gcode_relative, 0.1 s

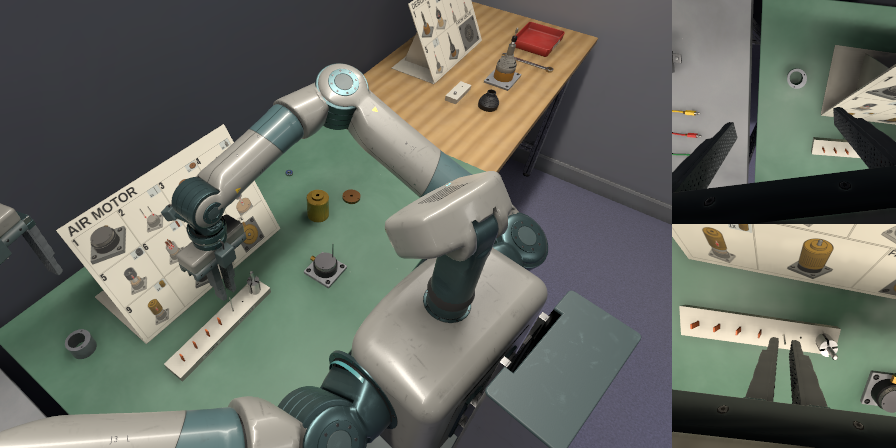R 463 154 958, -1 0 -100, 17 -99 0, 15. L 569 454 1123, 0 0 -100, 40 -92 0, 128. Camera -106 389 1802, 48 -47 -74, -69 -72 1

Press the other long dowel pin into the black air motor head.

T1 G91 G1 X0.4 Y0.3 Z-12.1
